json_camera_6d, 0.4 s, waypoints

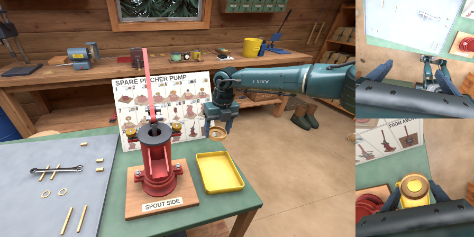R 148 50 612, 0 83 56, 98 -12 17, 71. L -443 7 181, 0 82 57, 98 -11 16, 110. Base. Head -11 34. Camera 506, 0 -82 -57
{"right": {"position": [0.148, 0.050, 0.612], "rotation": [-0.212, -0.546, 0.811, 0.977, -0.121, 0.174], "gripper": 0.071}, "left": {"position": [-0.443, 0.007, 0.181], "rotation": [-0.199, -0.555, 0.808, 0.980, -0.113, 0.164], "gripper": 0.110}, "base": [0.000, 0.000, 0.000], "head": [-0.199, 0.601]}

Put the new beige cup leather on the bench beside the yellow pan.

{"right": {"position": [0.143, 0.109, 0.679], "rotation": [-0.186, -0.556, 0.810, 0.983, -0.108, 0.152], "gripper": 0.065}, "left": {"position": [-0.443, 0.007, 0.181], "rotation": [-0.199, -0.554, 0.808, 0.980, -0.113, 0.164], "gripper": 0.110}, "base": [0.000, 0.000, 0.000], "head": [-0.198, 0.601]}
